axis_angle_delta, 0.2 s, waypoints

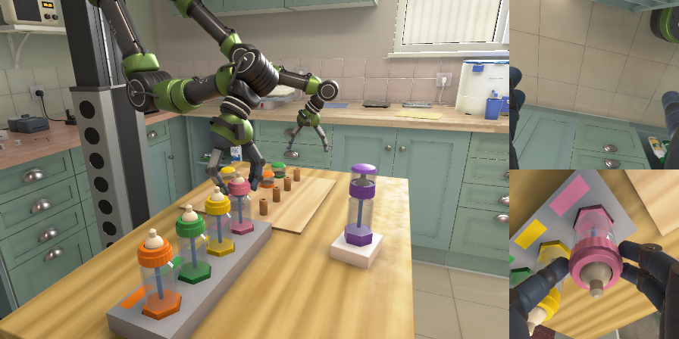R 536 -465 996, 11 -9 -99, 70 71 2, 44, tips 0 -31 145, 12 30 147, -12 30 147. L 601 220 895, 0 0 -100, -100 0 0, 126, tips 0 75 145, 12 -74 147, -12 -74 147. Base. Camera 748 -1087 1262, -26 91 -33, 96 26 -2

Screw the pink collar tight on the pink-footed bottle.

right position: 0.1 0.0 0.1; rotation: 0.01 0.01 1.00 39.0; gripper: 5.4; thumb: 0.0 -0.5 0.0; index: 0.0 0.4 0.0; middle: 0.0 0.4 0.0
left position: -0.1 0.0 0.0; rotation: -0.37 -0.93 0.02 0.1
base: -0.1 0.0 0.0
